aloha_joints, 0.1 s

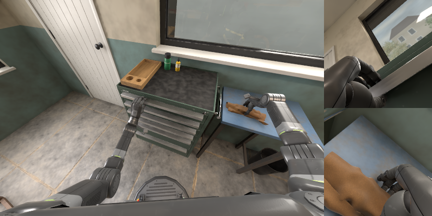R joints 35 51 -16 54 43 -53 11, 529 -620 15, -1 0 -100, 89 -46 -1, 64, tips 15 8 124, 21 100 126, 4 76 126, -12 74 122, -28 90 109. L joints 20 -1 -7 54 -19 50 23, 604 82 65, 90 -41 -11, -10 5 -99, 13, tips 16 -35 123, 21 -63 125, 4 -63 125, -12 -63 121, -28 -61 109. Torso joints 363. Base. Head -3 49. Camera 72 -7 600, 65 -3 -76, -5 -100 0
[0.349, -0.014, -0.127, 0.937, -0.326, 0.879, 0.393, 0.14, 0.016, -0.035, 0.123, 0.021, -0.063, 0.125, 0.004, -0.063, 0.125, -0.012, -0.063, 0.121, -0.028, -0.061, 0.109, 0.606, 0.884, -0.276, 0.942, 0.754, -0.930, 0.194, 0.67, 0.015, 0.008, 0.124, 0.021, 0.100, 0.126, 0.004, 0.076, 0.126, -0.012, 0.074, 0.122, -0.028, 0.090, 0.109, 0.363, 0.000, 0.000, 0.000, -0.052, 0.851]

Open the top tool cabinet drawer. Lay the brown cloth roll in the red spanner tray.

[0.343, -0.012, -0.128, 0.948, -0.326, 0.869, 0.398, 0.00, 0.017, -0.058, 0.114, 0.020, -0.048, 0.120, 0.005, -0.056, 0.122, -0.012, -0.060, 0.120, -0.028, -0.059, 0.109, 0.603, 0.885, -0.276, 0.946, 0.754, -0.931, 0.197, 0.52, 0.015, 0.009, 0.124, 0.021, 0.104, 0.124, 0.004, 0.070, 0.125, -0.012, 0.068, 0.122, -0.028, 0.090, 0.109, 0.363, 0.000, 0.000, 0.000, -0.051, 0.851]
